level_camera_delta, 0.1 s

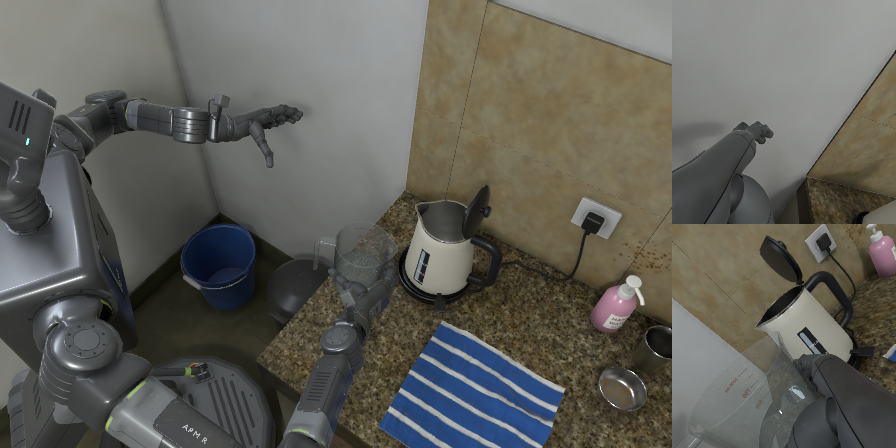R 37 991 655, -31 26 91, 95 12 29, 96, tips 14 -12 123, 21 112 120, 3 105 125, -13 105 121, -28 102 104. L -116 893 927, 80 53 -28, -33 0 -94, 96, tips 15 36 106, 21 -129 107, 4 -130 108, -13 -131 104, -30 -124 85. Camera 1139, -1 79 61, 100 1 0

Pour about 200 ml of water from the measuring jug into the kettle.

R512468519501497512494t500525503i500483506m501484501r501492501l500501500 L500500500500500500500t501500500i500499499m500500500r500500500l500499498
